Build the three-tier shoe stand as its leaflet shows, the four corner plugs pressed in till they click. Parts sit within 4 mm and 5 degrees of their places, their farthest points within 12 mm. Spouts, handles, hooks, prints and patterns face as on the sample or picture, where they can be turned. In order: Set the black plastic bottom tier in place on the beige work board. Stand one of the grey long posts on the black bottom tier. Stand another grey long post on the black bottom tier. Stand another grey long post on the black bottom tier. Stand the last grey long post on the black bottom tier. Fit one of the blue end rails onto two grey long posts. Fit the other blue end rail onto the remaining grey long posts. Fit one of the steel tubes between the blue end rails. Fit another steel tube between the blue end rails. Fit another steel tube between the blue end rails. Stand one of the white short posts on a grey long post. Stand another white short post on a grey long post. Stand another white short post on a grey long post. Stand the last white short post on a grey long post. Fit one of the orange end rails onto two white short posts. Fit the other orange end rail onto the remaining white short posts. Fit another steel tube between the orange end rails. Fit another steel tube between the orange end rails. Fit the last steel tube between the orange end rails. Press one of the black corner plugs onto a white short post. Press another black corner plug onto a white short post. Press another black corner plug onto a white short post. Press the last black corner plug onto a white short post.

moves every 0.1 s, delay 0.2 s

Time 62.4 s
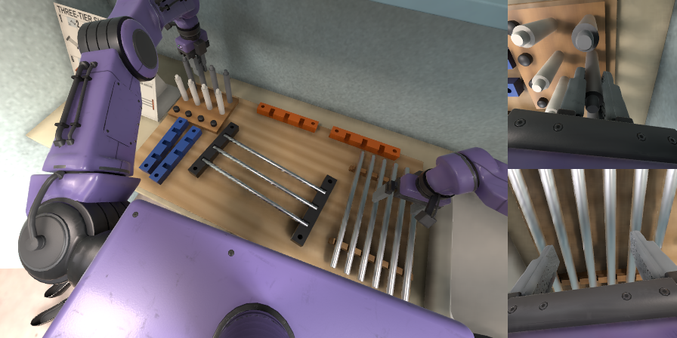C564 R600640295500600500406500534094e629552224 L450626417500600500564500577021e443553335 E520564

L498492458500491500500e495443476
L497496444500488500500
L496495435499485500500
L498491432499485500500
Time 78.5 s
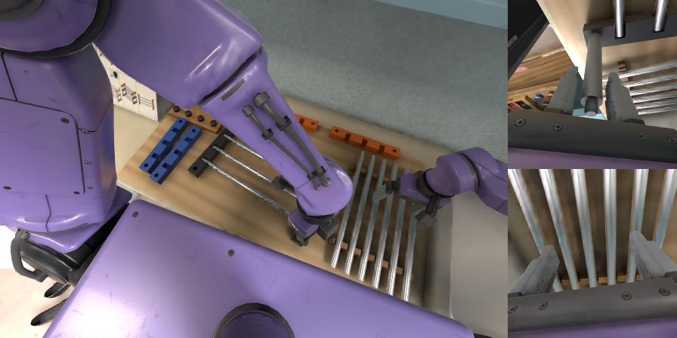C564 R599640295500600500406500534094e629552224 L533625272515597479582500558038e471507289 E520564

L495466507
L492455510
L491453516500499500500e456491510
L491460524499498499500e457499521
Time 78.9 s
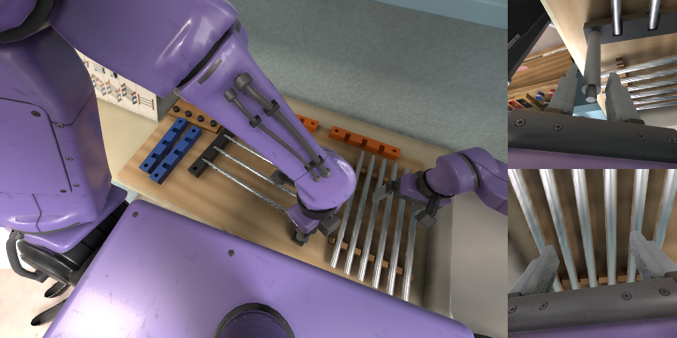C564 R599640295500600500406500534094e629552224 L532618273515597479582500558038e467505289 E520564

L492472538497497498500e461506531
L492483551496496497500e466512534
L491494561494496496500e468518538
L489502565492496494500e469524541
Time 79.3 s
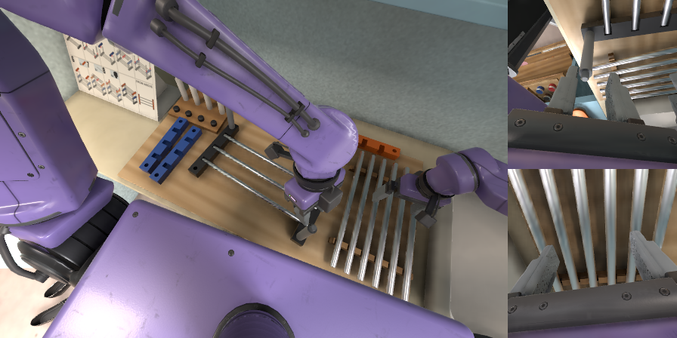C564 R600640295500600500406500534094e629552224 L529605284518596477580499560038e450505297 E520564

L488509567490496493500
L487512568489495491500
L486515568489495491500e471536538
L484516567490494491500e473537533
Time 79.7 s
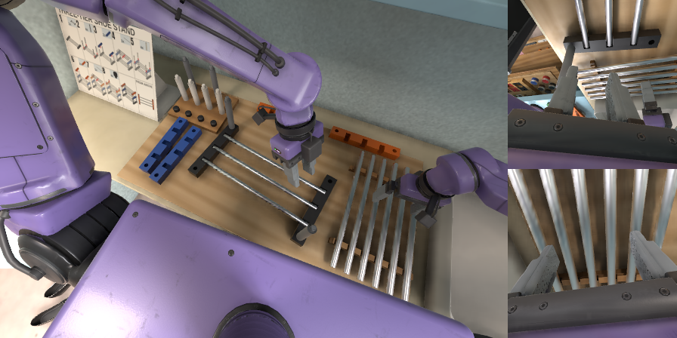C564 R599640295500600500406500534094e629552224 L525606306527591468577500564038e439514311 E520564

L482516566491494491500e475536528
L479515565492494492500
L476514566494494494500
L473513566496493496500
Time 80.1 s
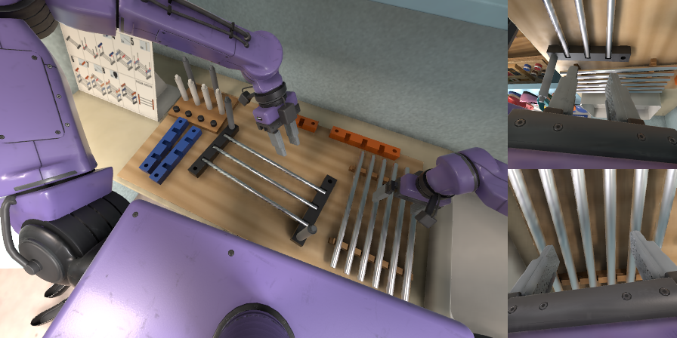C564 R599640295500600500406500534094e629552224 L520611328538583460573500569038e430526322 E520564

L471512565498493498500
L468510564500492500500
L465507563502492502500
L462505563505492505500
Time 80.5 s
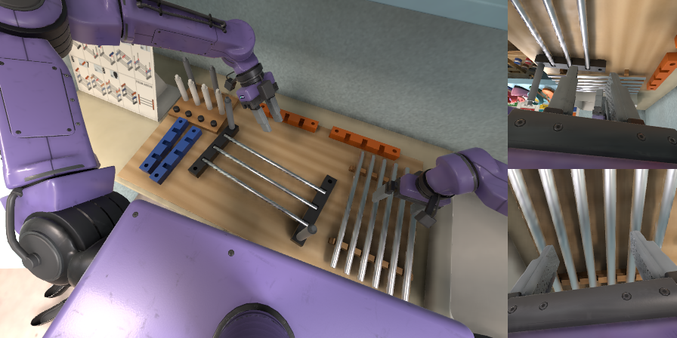C564 R600640295500600500406500534094e630552224 L512615347544580459568500573038e426534325 E520564

L459503563506491508500
L457501562508491510500
L455499560508491511500
L454497559509491512500
